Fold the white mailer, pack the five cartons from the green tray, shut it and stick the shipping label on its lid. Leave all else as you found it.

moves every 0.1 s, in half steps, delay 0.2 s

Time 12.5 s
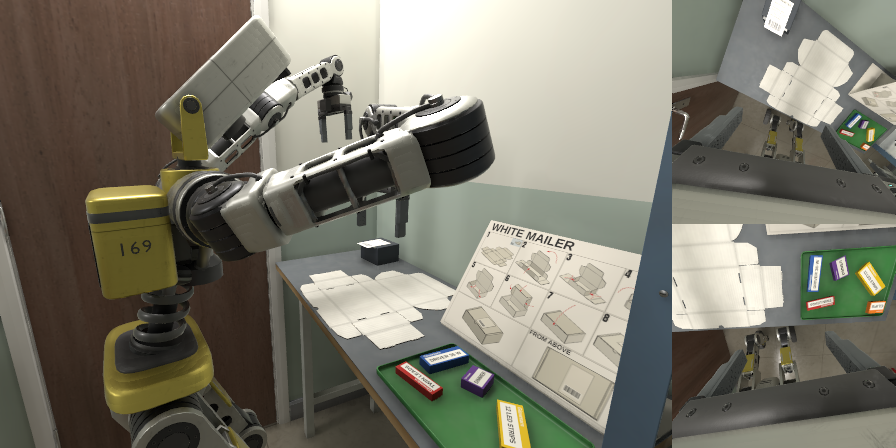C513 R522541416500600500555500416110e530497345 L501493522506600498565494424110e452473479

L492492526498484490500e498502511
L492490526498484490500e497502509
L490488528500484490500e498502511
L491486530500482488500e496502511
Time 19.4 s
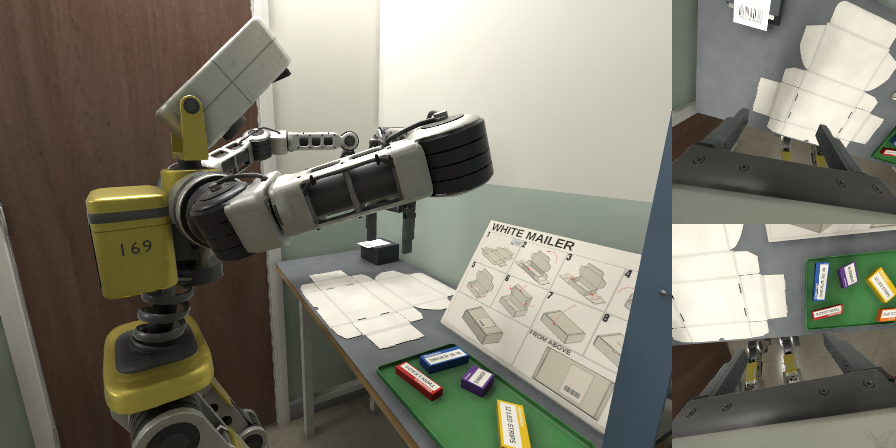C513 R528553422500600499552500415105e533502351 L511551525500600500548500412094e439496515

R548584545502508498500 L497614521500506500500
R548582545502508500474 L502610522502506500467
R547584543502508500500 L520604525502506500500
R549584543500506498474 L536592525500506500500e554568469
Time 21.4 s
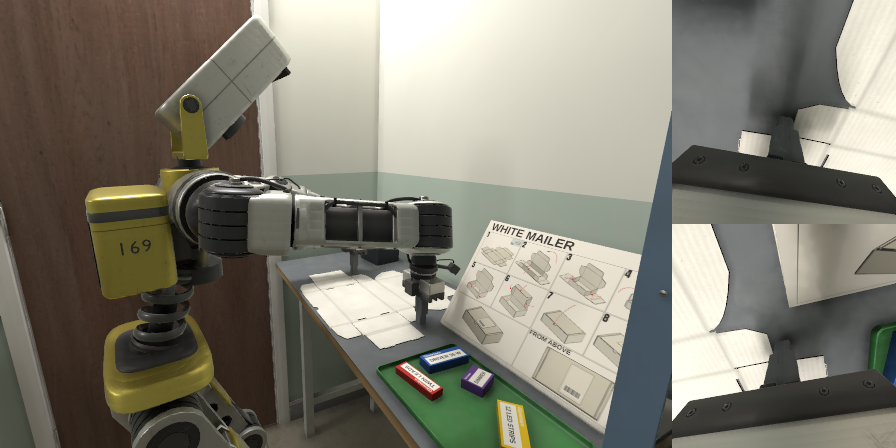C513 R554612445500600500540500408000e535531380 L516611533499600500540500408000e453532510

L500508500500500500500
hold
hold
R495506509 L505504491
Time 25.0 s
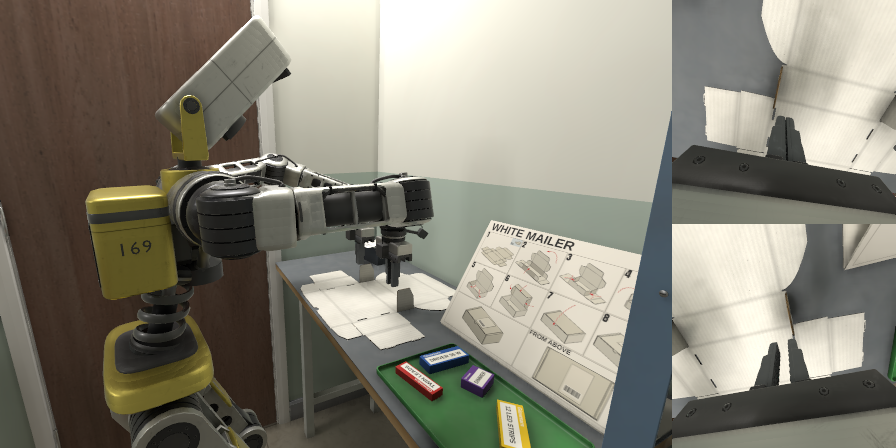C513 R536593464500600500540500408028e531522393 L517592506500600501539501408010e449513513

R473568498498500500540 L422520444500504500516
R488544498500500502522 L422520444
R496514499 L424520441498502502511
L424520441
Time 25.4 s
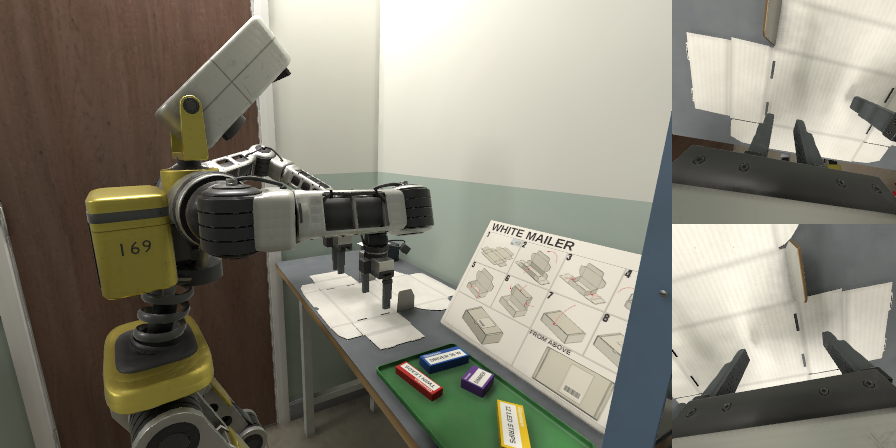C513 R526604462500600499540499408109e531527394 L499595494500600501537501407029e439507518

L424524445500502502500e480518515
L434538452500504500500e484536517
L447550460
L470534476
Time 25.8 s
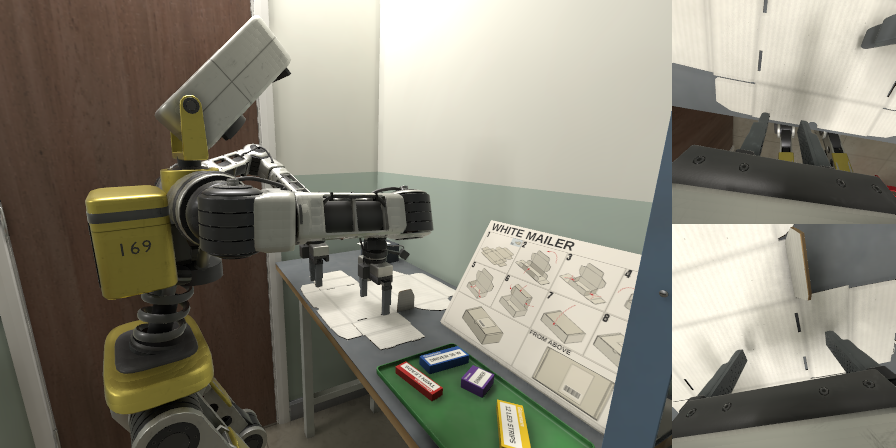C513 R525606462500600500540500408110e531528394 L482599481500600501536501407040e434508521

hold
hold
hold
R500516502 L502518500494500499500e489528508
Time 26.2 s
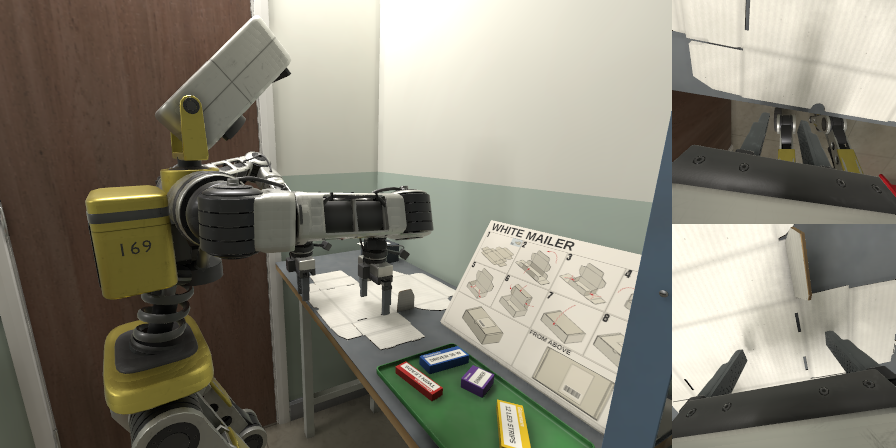C513 R525606462500600500540500408110e531528394 L475606476500600501534501406040e435513522

R500530502 L502536500489500498500e482548513
R500530500 L502532502493500497500e485536510
R502524500 L507518503e498514502
R500524498 L513510504
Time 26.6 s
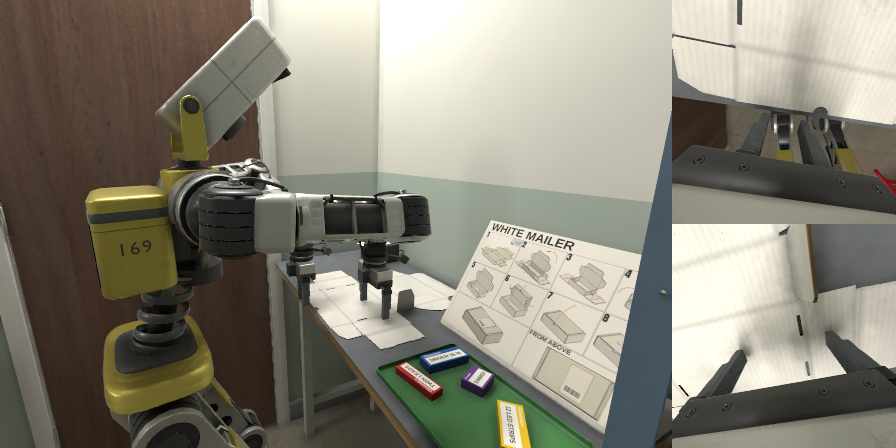C513 R525610462499600500540500408110e530530394 L475611476501600496534496406040e433518524

R500530498500500500500 L522506509
R500532498 L522504509
L511504504500502500500
L511502504515502504500
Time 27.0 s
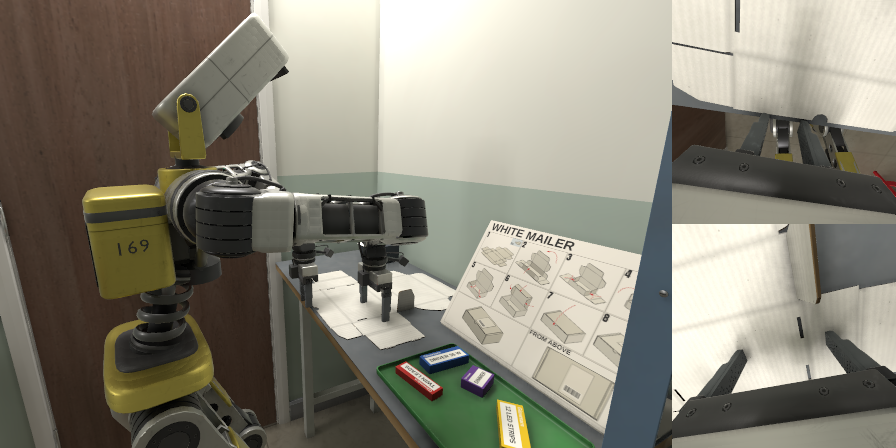C513 R526611462501600500540500408110e530531395 L477612476501600496535496406041e433520523

L511498506526502508500
R500532498 L513494506519502505500
L511498504508498499500
L511500504502488498500
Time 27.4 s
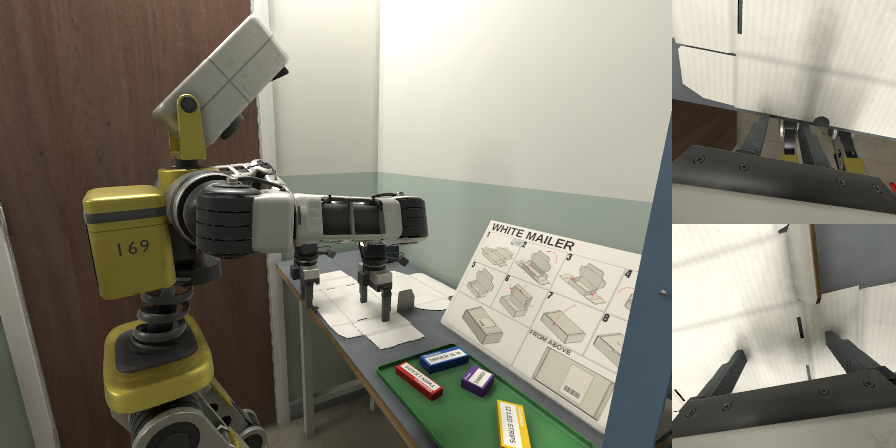C513 R526611462500600500540500408110e530531395 L477611477496600508534509406040e439519520

L511500502501478496500
L509496503506484485500
L511490504510494474500
L513486506509498468500e483486509
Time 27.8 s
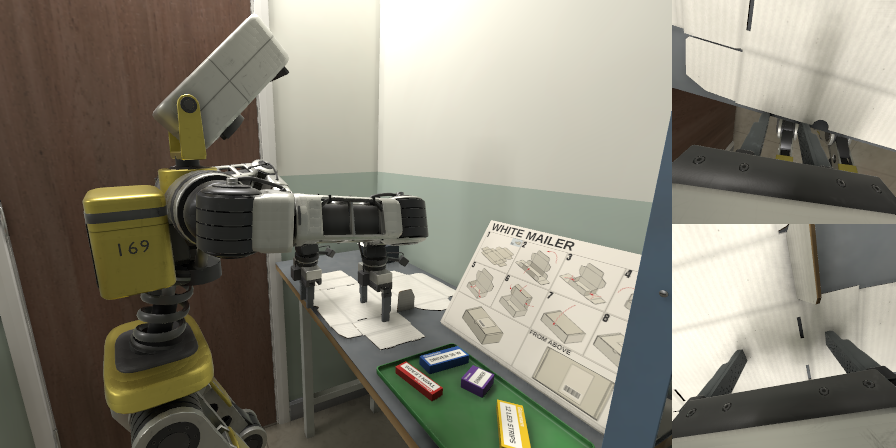C513 R526611462500600500540500408110e530531395 L477611476497599510544510411040e441519519

L515482508507500468500
L517478507500504476500
L518476509493506483500
L515482508494504491500
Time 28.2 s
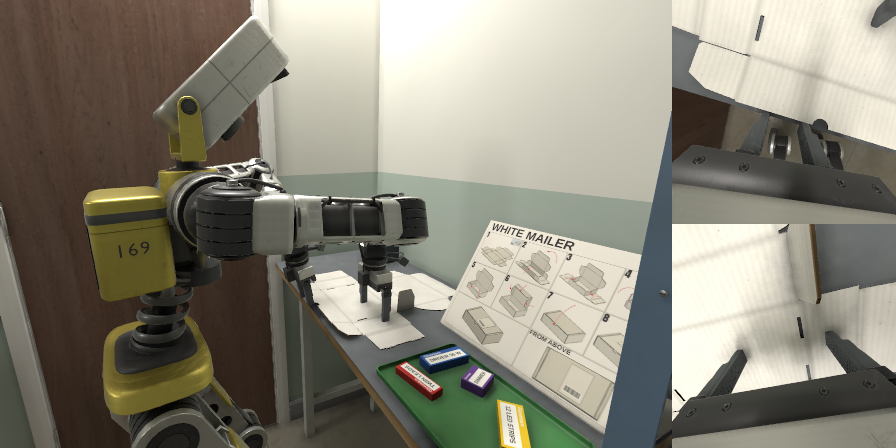C513 R526611462500600500539500408110e530531395 L477609477517597515546506411040e437518521

hold
hold
hold
L513486508498500502500
L520476511495502509500
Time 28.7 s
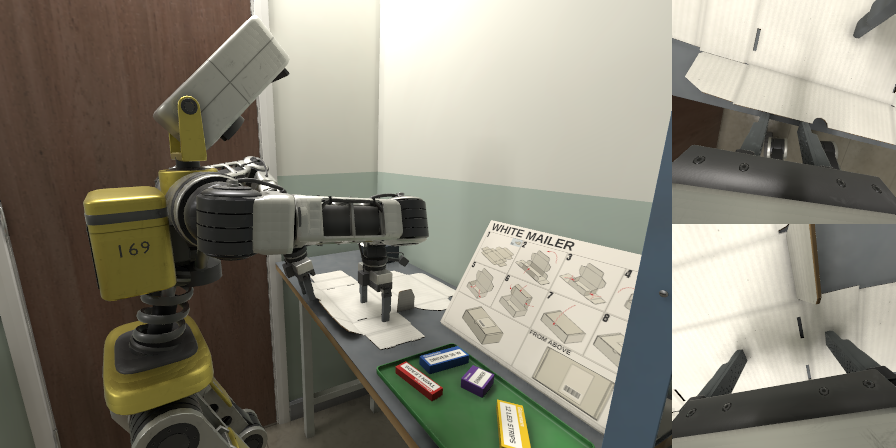C513 R526611462500600500539500408110e530531395 L479606477522597511543501410040e433517523

L524472512492502515500
L529474514489500520500
L538482522487502522500
L546492531487504520480
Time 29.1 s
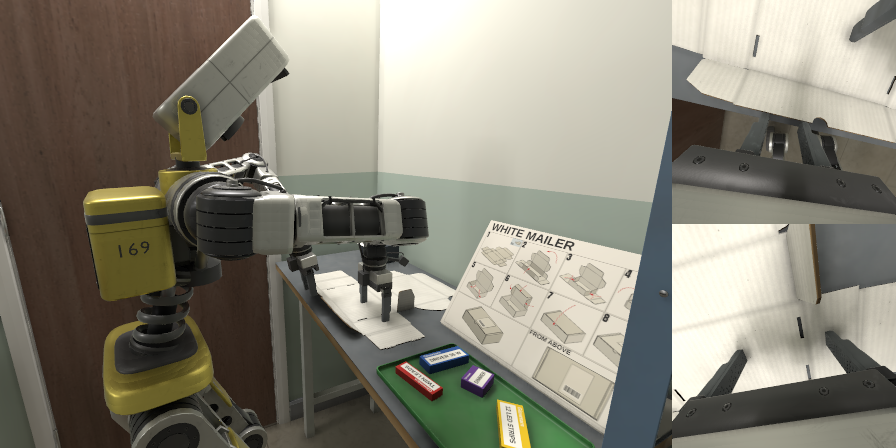C513 R526611462500600500539500408110e530531395 L481602478515599508541501409040e433513523

L550502545485502508500e504508499
L547512555484498499461
L545520552483498493500
L543526544484498490500
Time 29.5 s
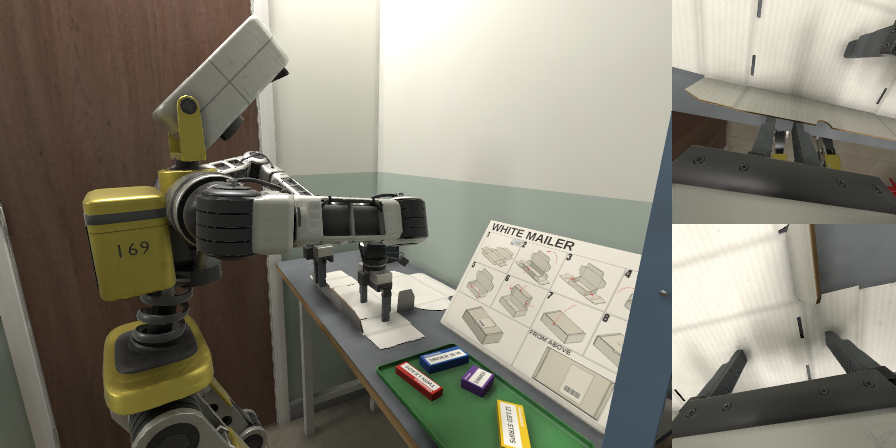C513 R526611462500600500539500408110e530531395 L488599483502600496539496408020e435513522

L541532528489500492500
L533540519
L523540515
L520544513
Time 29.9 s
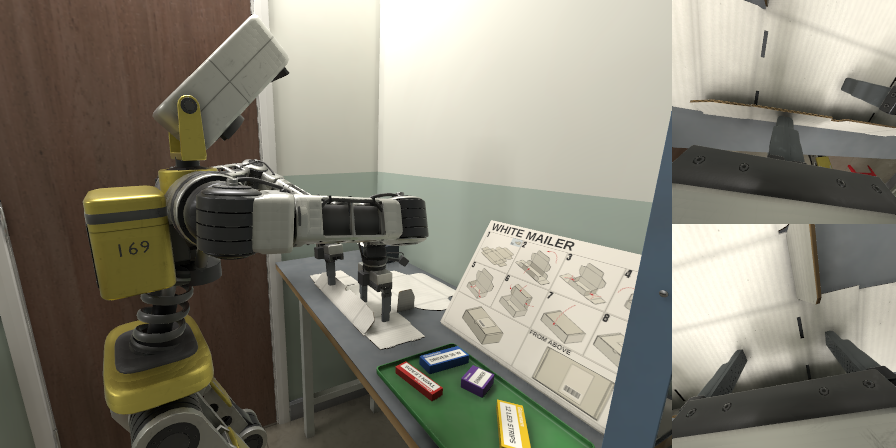C513 R526611462500600500539500408110e530531395 L497604491506598484539483410000e433520524

L518542513
L516540512
L514538512502498500500
L512532510
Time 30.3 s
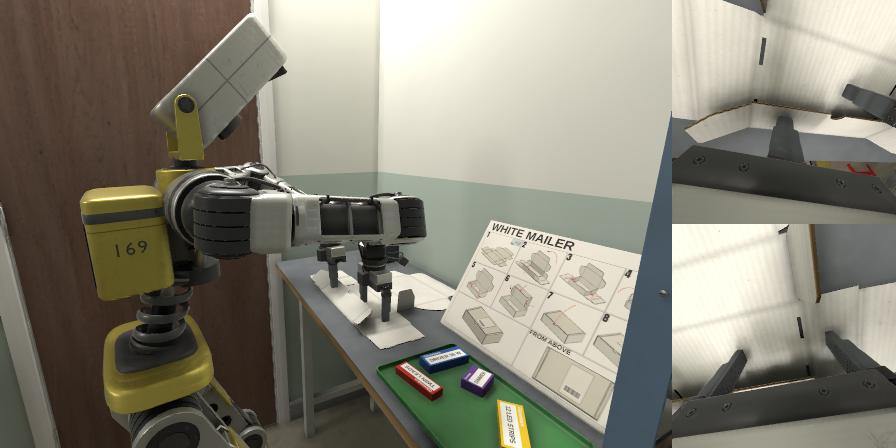C513 R526611462501600500539500408110e529531395 L498606492506598483539482410000e434522523

Re498514500 L497508505e492490503
L477482498500500498500e475472510
L450476492e456476517
L432484491e441486522
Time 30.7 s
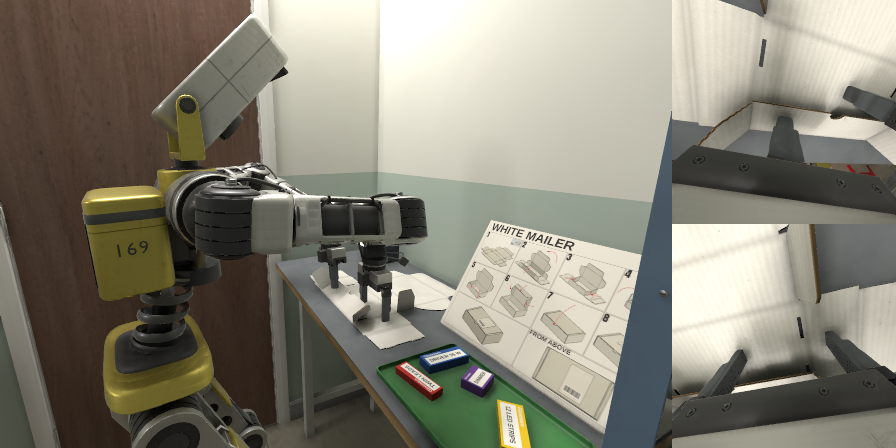C513 R526611462500600500539500408110e530531395 L498606492507598484539482410000e434521523

L430496505498498500500e434490521
L437506522496500499500
L448514541
L464520554498500500500
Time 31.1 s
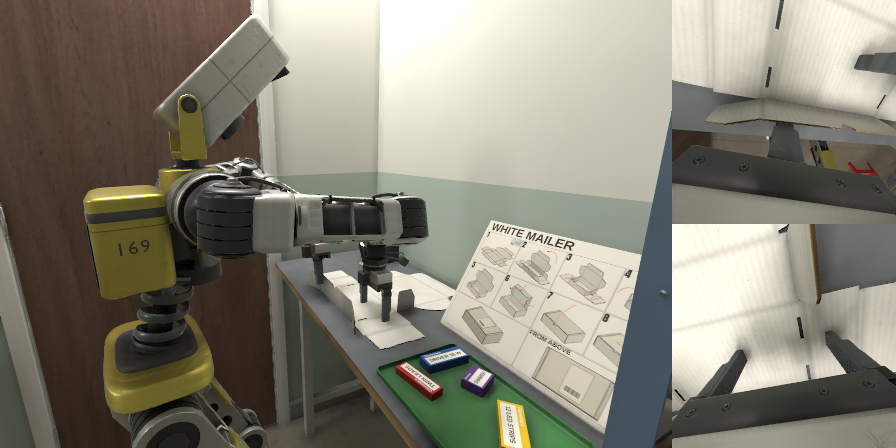C513 R526611462500600500539500408110e530531395 L484602491508598483539482410000e422517528

L493526548
L518528538
L529518544
L531508552
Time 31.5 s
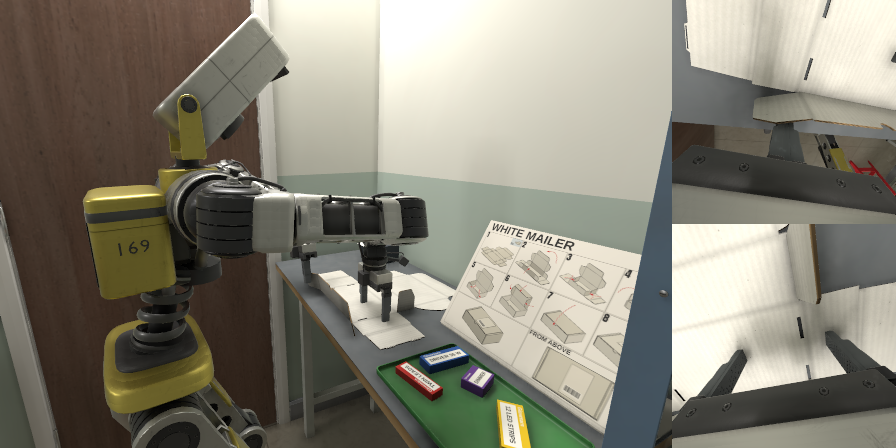C513 R526611462500600500539500408110e530531395 L476606500509598481539480410000e411520530

L538502536e526502496
L546502511e543496491
L549502492
L550502482
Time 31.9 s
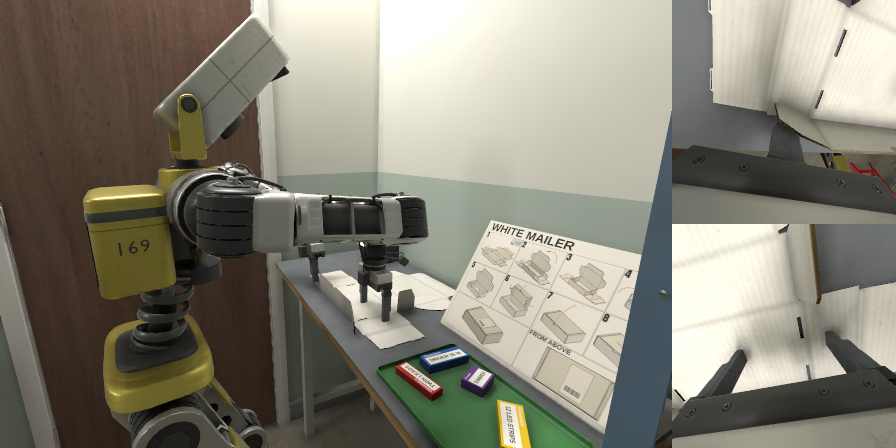C513 R526611462500600500539500408110e530531395 L483608509508598481539480410000e415521529

L555502475
L558504470
L538504461
L511502456
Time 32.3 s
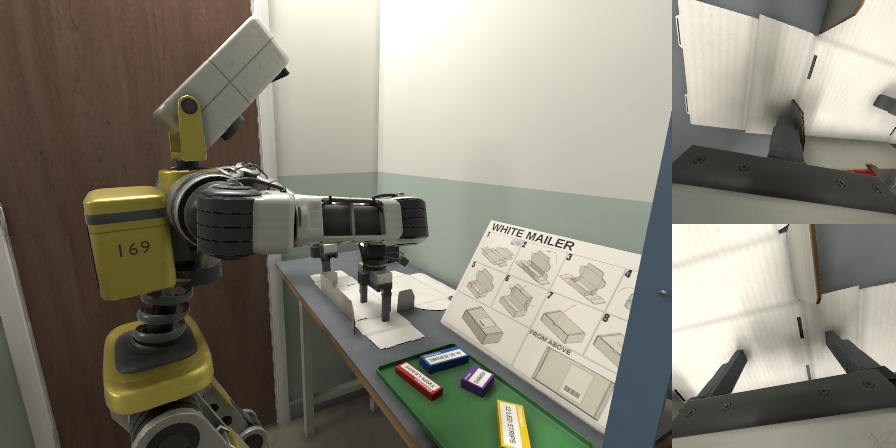C513 R526611462500600500539500408110e530531395 L494608505508598482539480410000e426522526

L491502457
L482504462
L483504470e498488500
L493504481e500494500
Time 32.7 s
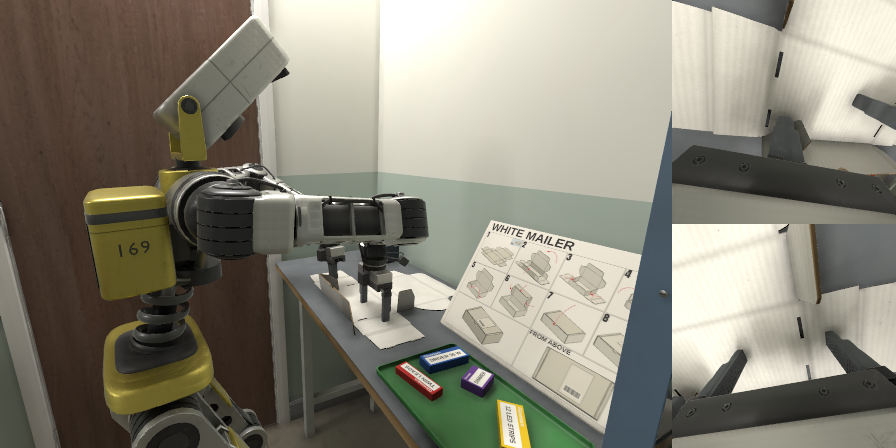C513 R526611462500600500539500408110e530531395 L497608496508598482539480410000e431522524

L520504501e515502494
R500526498 L544508523
R497492494503500504500 L559506537
R494454489507500503463 L559498539500502500500
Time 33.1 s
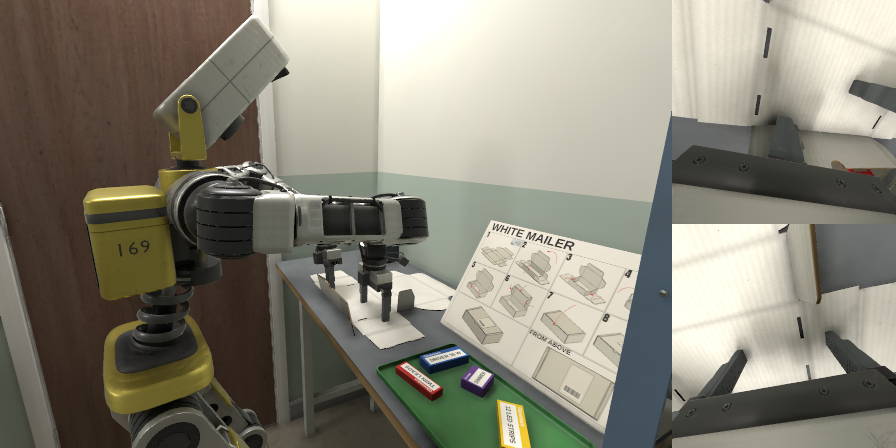C513 R526611462500600500539500408110e530531395 L497608492509598482539480410000e432521524

R488420476511500502500 L534494521502516500500
R478416461511500504460 L509496503504530497500
R466432451509500505460 L500500498506536497500
R457448444507500505460e514460437 L498500498506536497500
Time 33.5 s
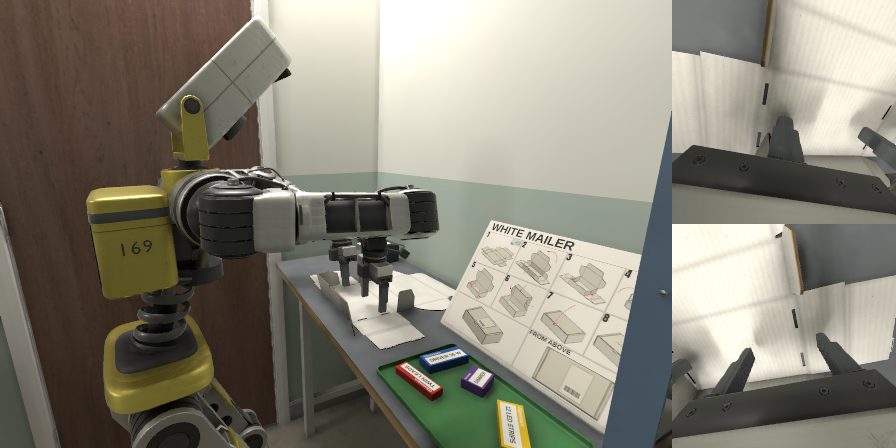C513 R524602459498600504539504408072e533526388 L507608499507598481534480408000e439524521

R444468440507500505467e511472440 L497498496506536497500e509494494
R435490437507500505500 L497498496506536497500
R431504438509500503500 L497500496506536499500
R434516442507500503500 L497500496506536499500
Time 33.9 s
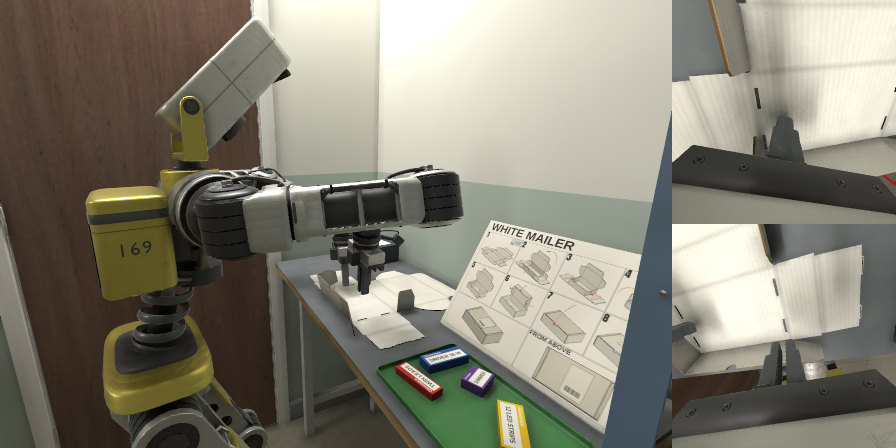C513 R514590447495599511539512409000e536518374 L507607498504599484507483402000e440524520

R454544463507500505500 L497498496506538497500
R475568486507500505500 L498500498504538497500
R489550496 L500500498504536499500
R498516500 L497500496506536499500e508490497
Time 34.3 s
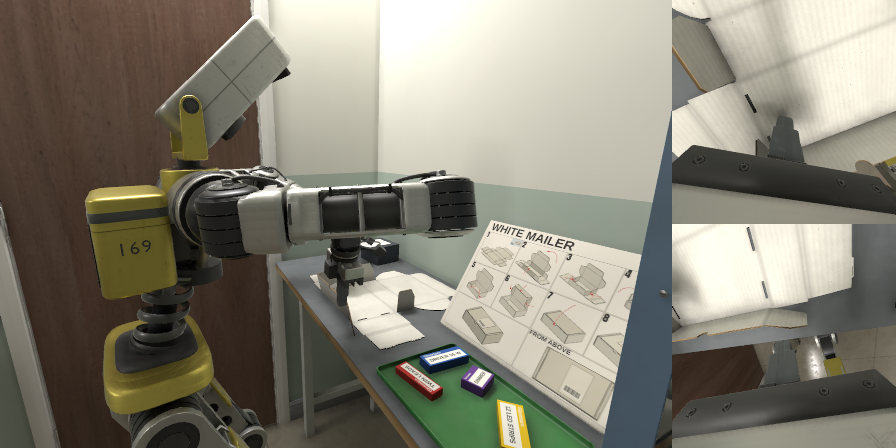C513 R501594436493598517539519410000e537521365 L506607497502599487478488403000e441524519

L497498496506536497500
L500498498506536497510
L497500496506536499508
L497498496506536499518
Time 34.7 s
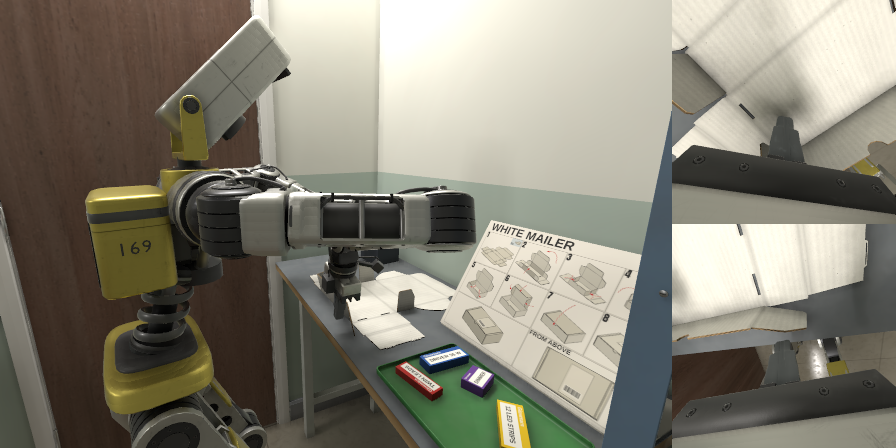C513 R500601435492598519538520410000e537525365 L506606497500600491452492413000e442523519

L497498496506536497500
L497498496504536497530
R500502500 L498498498504536499500
L497500496506536499521e502490498
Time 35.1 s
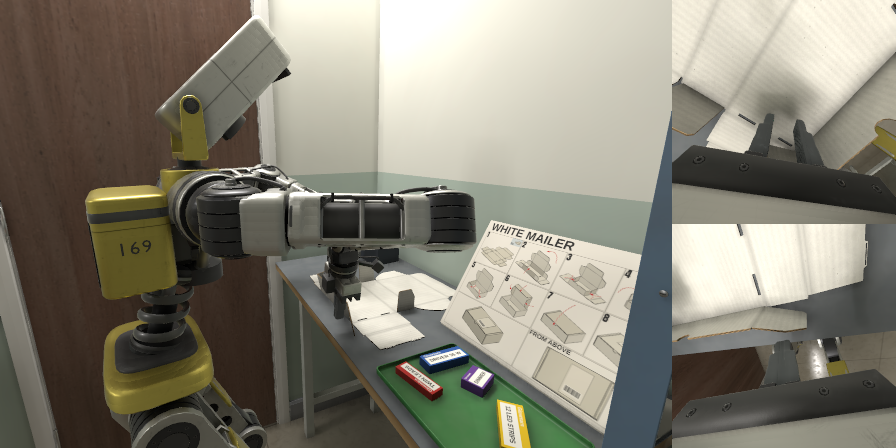C513 R500601435492598519538520410000e537525365 L506606496499600495429496429028e443522518

L497500496506536497500
L498498498504534497500
L500498498502520500500
L500500500502506500500
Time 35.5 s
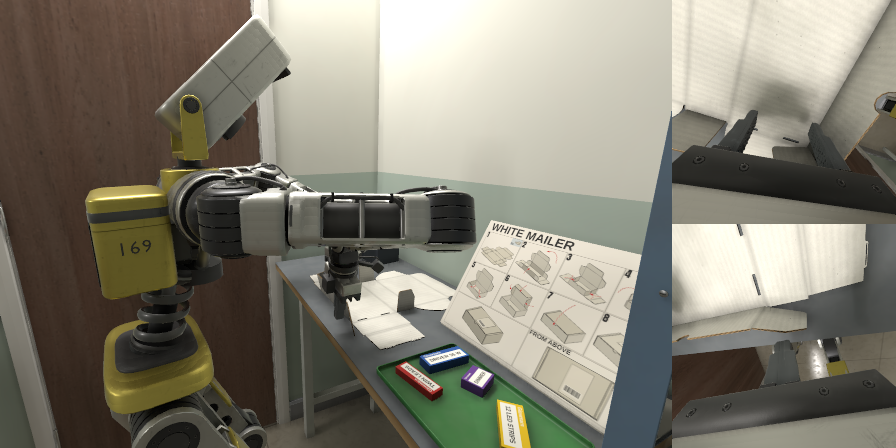C513 R500601435492598519538520410000e537525365 L505606495500600499411500455072e443521518

hold
hold
R509518509 L500518500
R521534515 L500534500
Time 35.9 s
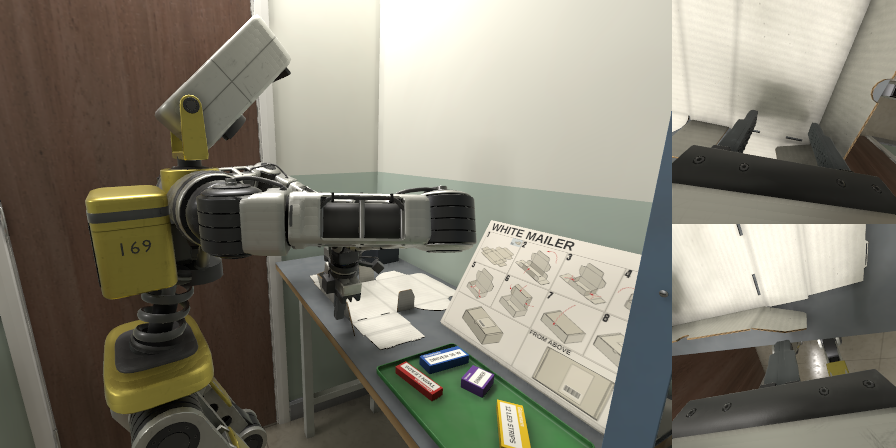C513 R500601435492598519538520410000e537525365 L505606495500600500408501460072e443521518

R529534514 L502534500
R534526509 L500524500
R546514495 L500518498
R555506487 L498522500
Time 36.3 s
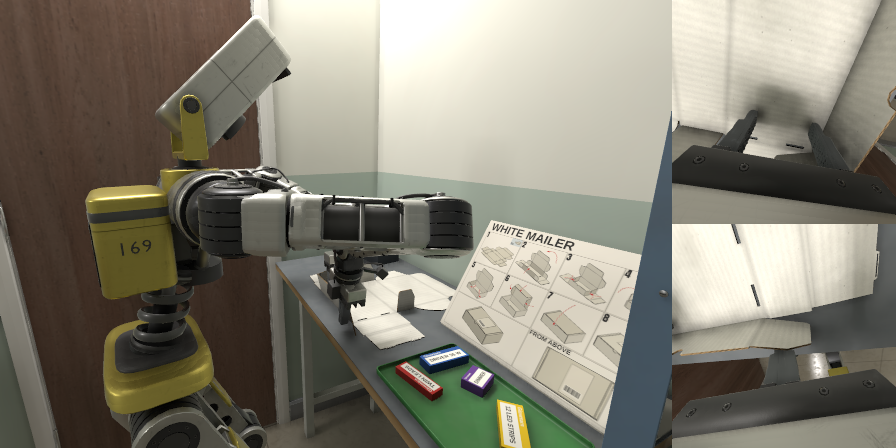C513 R504606438492598518538520410000e537528366 L505611495500600500408500460072e444524517

R551502504 L498524500
R539500526e501492516
R527500542
R520500549
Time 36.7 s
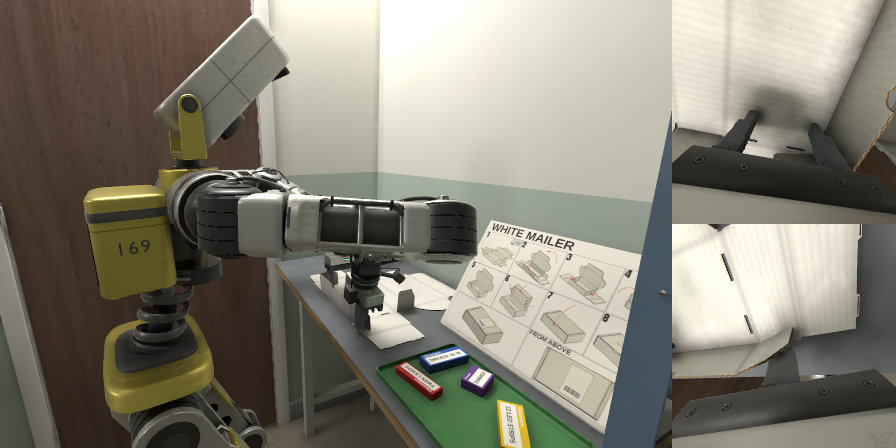C513 R514608437492598519538520410000e537528362 L505611495500600500408500460072e444525517

R519500558
R518500564
R496502553
R472502539
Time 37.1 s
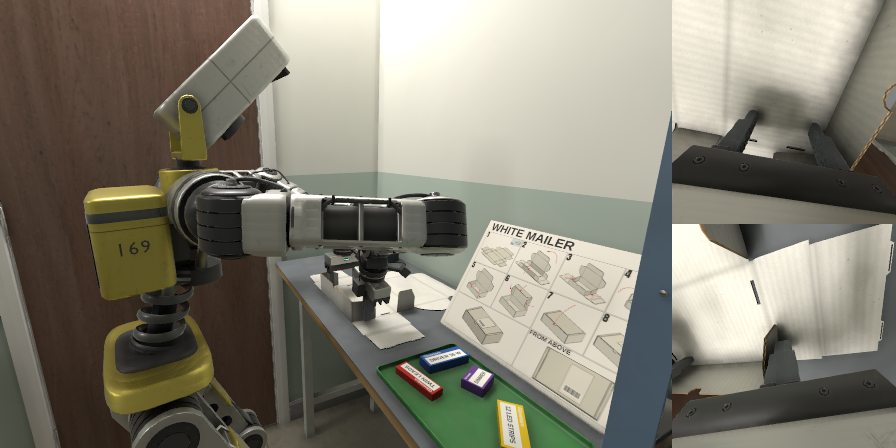C513 R519608447492598519538520410000e537528372 L505611495500600500408500460072e444525517

R459500525
R458500515
R465502510
R479502509
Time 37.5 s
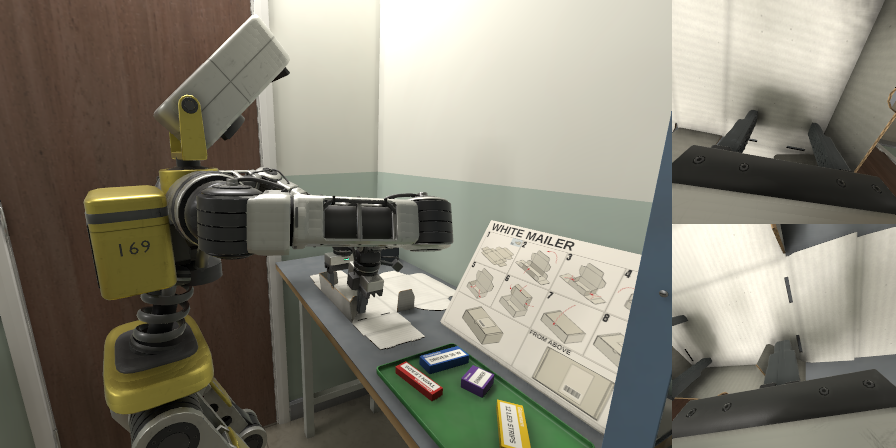C513 R514608456492598518538520410000e535529380 L505611495500600500408500460072e444525517

R512504514
R548506519
R568502519
R569492515
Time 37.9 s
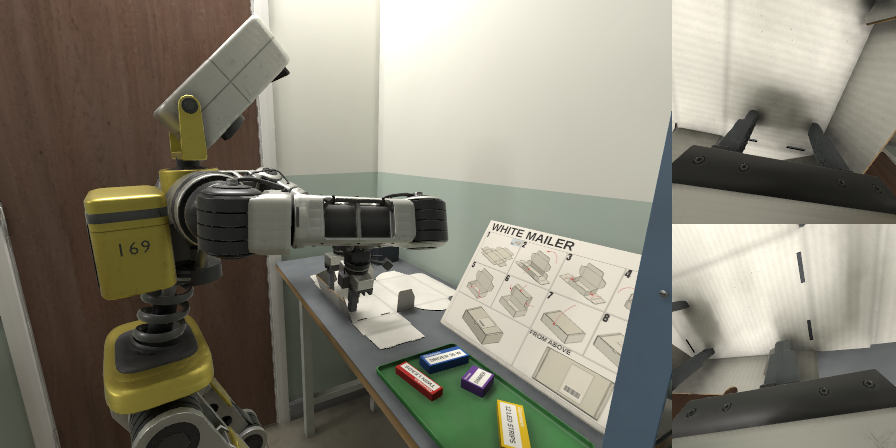C513 R511608459492598519538520410000e534530383 L505611495500600500408500460072e444525517

R556464505496500499500
R544434497491500495515
R544424497487500494500
R553434500487500494521
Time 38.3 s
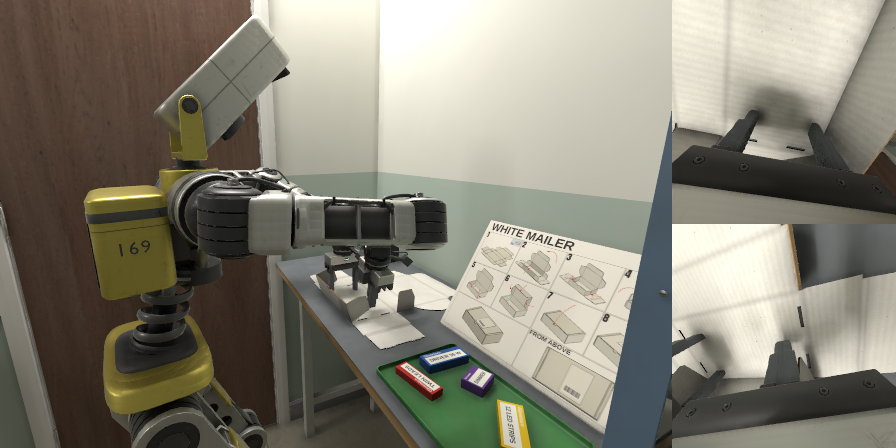C513 R524605461492598518539519410000e534529383 L505611495500600500408500460072e444525517

R568462507487500496500
R581488515487500496500
R580512518487500494500
R571526515487500494500
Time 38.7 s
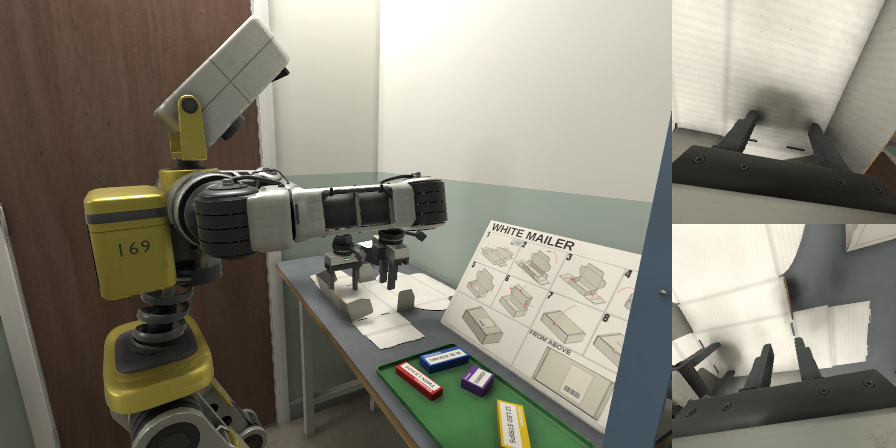C513 R536591461496600508539509408030e534522386 L505611495500600500408500460072e444525517

R544522509
hold
R503504504500500498500
hold
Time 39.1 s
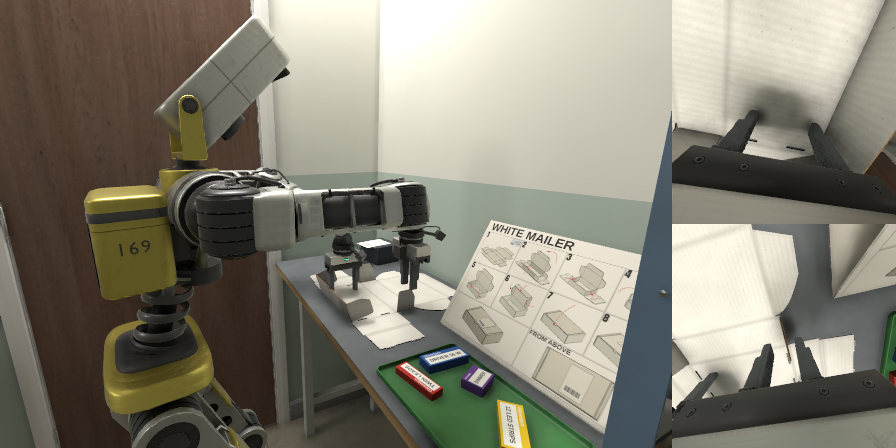C513 R550594464499600500539500408030e530525396 L505611495500600500408500460072e444525517

hold
hold
hold
R504504501
hold
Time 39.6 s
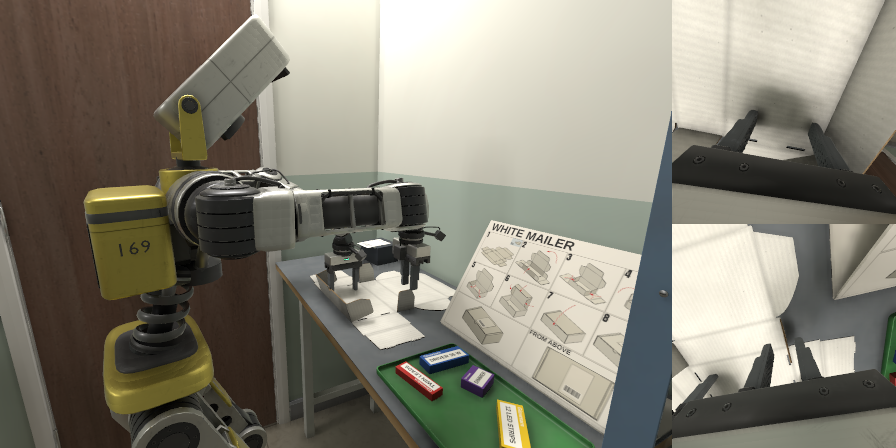C513 R550594464500600500539500408030e529525397 L505611495500600500408500460072e444525517

hold
hold
R504528499
R505548495500500500470
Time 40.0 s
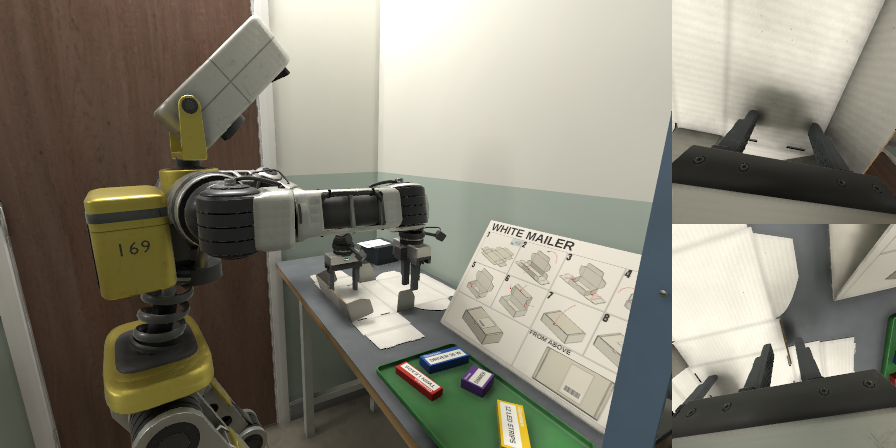C513 R551594464500600500539500408030e529525397 L505611495500600500408500460072e444525517

R505536495
R504512499
hold
R505504493
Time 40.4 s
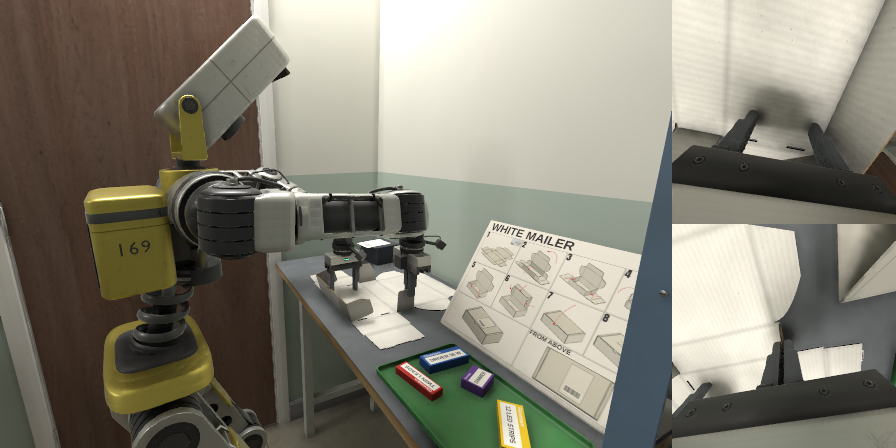C513 R551600464500600501540501408002e529528397 L505611495500600500408500460072e444525517

R498500490
R490494487
R475488486496500499500 L498524500
R466484487498498498500e510470484
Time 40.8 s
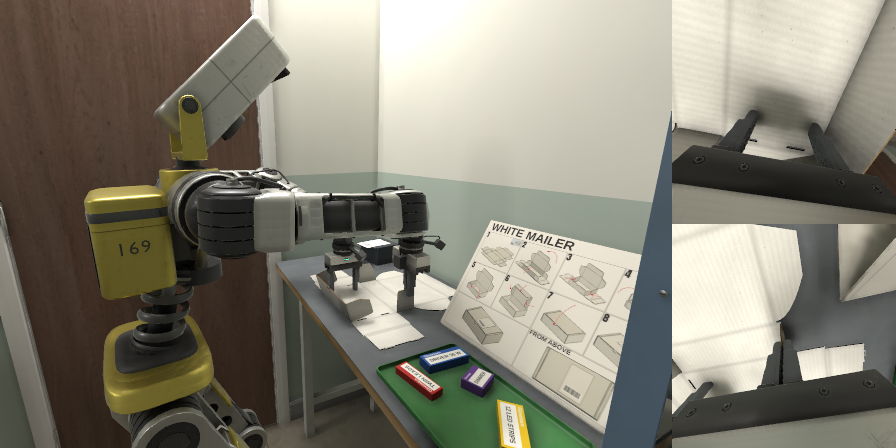C513 R550600463500600502539502408002e530528396 L505611495500600500408500461072e444525517

R453486487e509476480
R443490487499496504500e511486480
R437500486499494504500e507490481
R435508486499492506500
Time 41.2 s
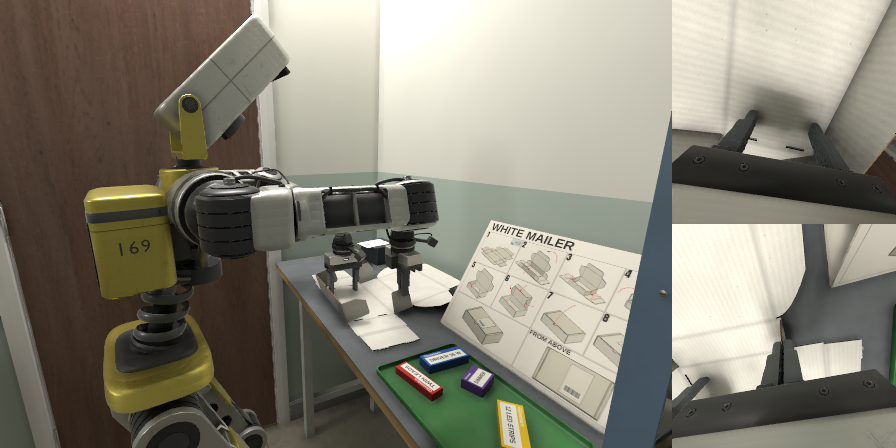C513 R545598460506600502537499407003e532523391 L505611494500600500407500462072e444525517

R435526486499492508500
R439542485499492508500
R445552487
R458558491497494509500
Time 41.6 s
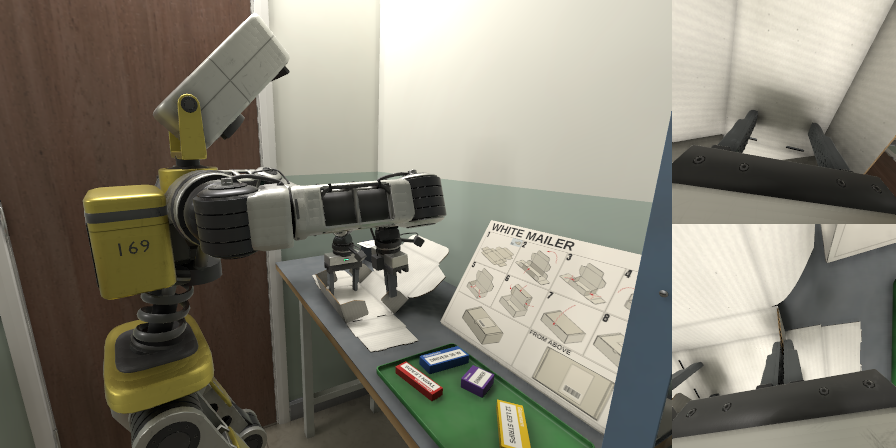C513 R536597456510599504536500407003e533521387 L505611494500600500408500462072e444525517

R473556496497494509500
R488550502
hold
hold
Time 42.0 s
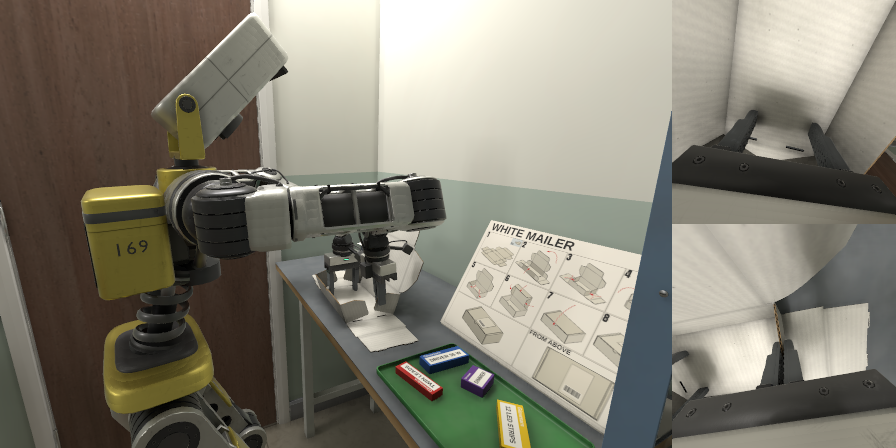C513 R529602454509600503537500407003e534522386 L505611494500600500408500461072e445525517

R501538504
hold
R501536504499494504500
R498532502501496496500
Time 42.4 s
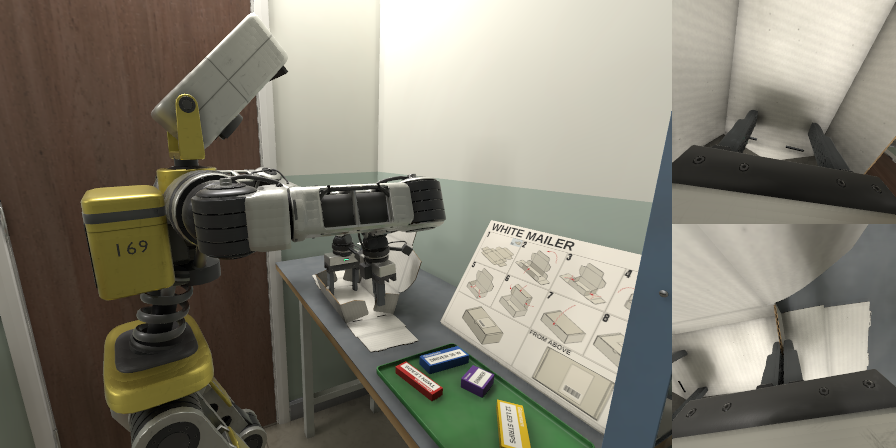C513 R529602454509600503537500407003e534522386 L505611494500600500408500461072e445525517

R496528501506500487500
R496524501505500483500
R496520503504498485500 L501516506500498500503
R498518502503496493500 L501482504500500500500e497480505
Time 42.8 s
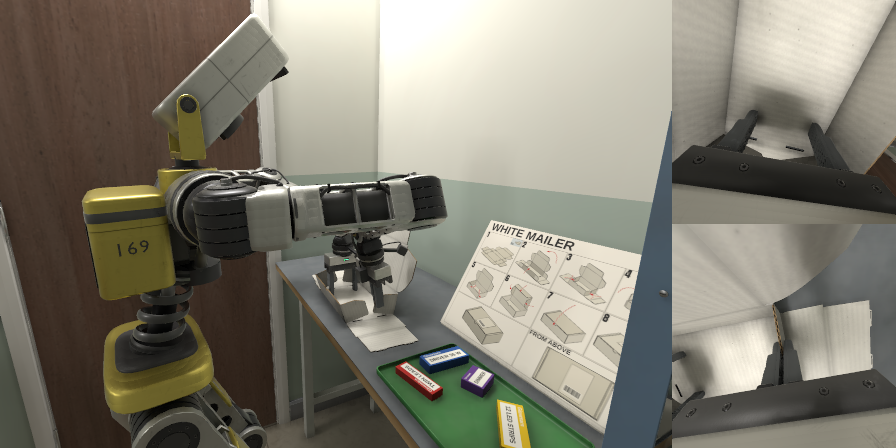C513 R528603454519598507535499406002e534521386 L505611494500600500408500461072e444525517

R501514504500496500500 L501442504502504500515e487460508
L501408504500506498500e482450511
L498410512500506500504e479450509
L490442538500506500500
